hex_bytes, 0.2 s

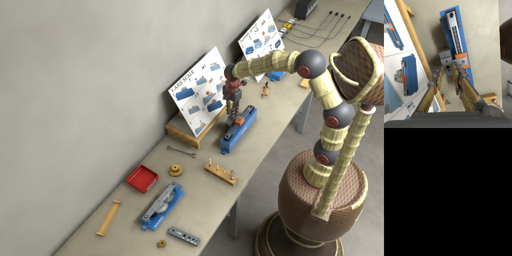R 121 1328 1266, 0 100 1, 66 1 -75, 26. Base. Camera 1472, -5 75 66, 100 7 0

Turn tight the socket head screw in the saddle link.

8068218108087F1271FFF800800800
